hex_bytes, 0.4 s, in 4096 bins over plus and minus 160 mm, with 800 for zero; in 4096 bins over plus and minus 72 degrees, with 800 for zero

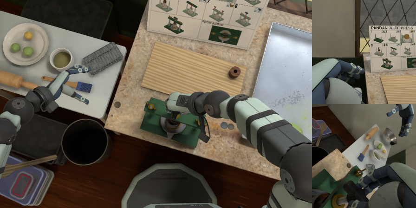R 65 877 178, 3 100 -1, -94 3 34, 14, tips 13 25 104, 21 52 106, 5 51 105, -8 37 47. L -204 822 243, 77 64 1, 2 -1 -100, 81, tips 13 10 103, 18 -89 104, 3 -89 105, -11 -90 102. Base. Camera 1093, 0 98 22, 100 0 0

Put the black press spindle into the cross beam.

8077F8833800800800FE8800800800800800800800800800800800800800800800800800800000800800800800800800800800800800800800800800800
